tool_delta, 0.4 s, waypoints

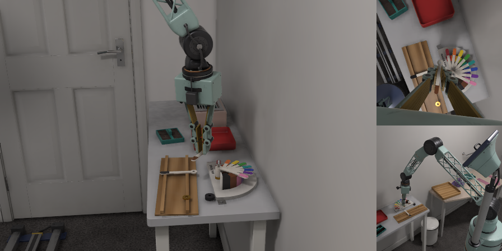R 34 540 1264, 5 99 12, 92 0 -40, 10. Base. Camera 649, -1 35 94, 100 2 0

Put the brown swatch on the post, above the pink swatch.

R488539490506497449498 B500500500
